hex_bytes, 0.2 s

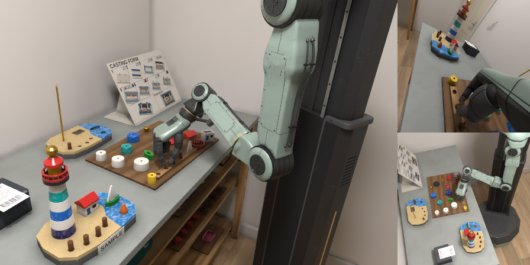R -78 584 987, -6 100 -2, -92 -6 -39, 0, tips 19 41 148, 23 67 150, 8 52 82, -13 48 73. Base. Camera 634, 3 43 90, 100 -6 0

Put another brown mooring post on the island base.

7D783674A7FF7FD80FFFF8008008008008008008008017E68008087ED800800800
